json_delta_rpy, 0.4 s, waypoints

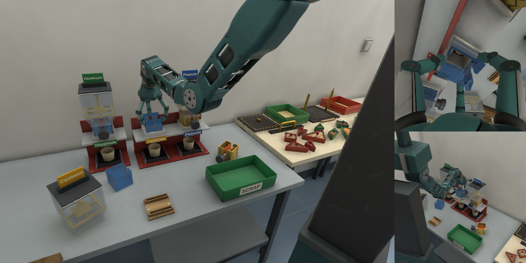R 615 -67 205, 1 -2 -100, -93 37 -2, 75, tips 0 -41 152, 41 24 152, -42 24 152. Base. Camera -94 402 611, 60 -64 -49, -71 -70 4

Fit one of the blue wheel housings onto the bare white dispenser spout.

{"arm": {"position": {"x": -0.9, "y": -0.2, "z": -2.1}, "rotation": {"roll": 0.0, "pitch": 0.1, "yaw": 0.0}, "grip": 0.53, "thumb": {"thumb_x": 0.0, "thumb_y": -1.4, "thumb_z": 0.0}, "index": {"index_x": 1.1, "index_y": 0.6, "index_z": 0.0}, "middle": {"middle_x": -1.1, "middle_y": 0.0, "middle_z": -0.1}}, "base": {"forward": 0.1, "left": 0.0, "turn_left": 0.0}}
